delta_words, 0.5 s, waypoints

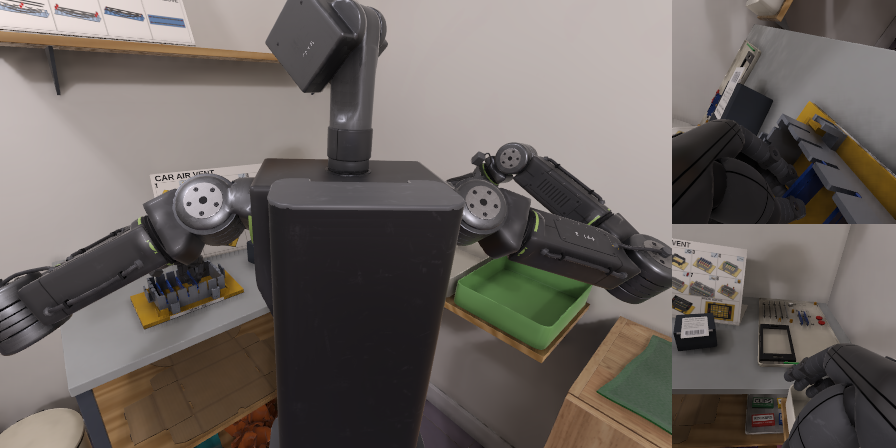R 270 292 790, -50 85 -15, -25 2 97, 81, tips 13 -10 103, 18 89 104, 3 90 105, -11 90 102, -24 88 86. L -370 521 787, -12 97 23, -80 5 -60, 1, tips 13 -32 105, 20 -46 106, 6 -45 105, -8 -35 53, -18 -34 48. Base. Camera 578, 1 40 92, 100 -4 0

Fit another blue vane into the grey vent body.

R right 0 tipright 1t500500500i500500500r500500500l500500500 L down 16 close 1t500499500i499502499m500503499r500500500l500500500 B499500501
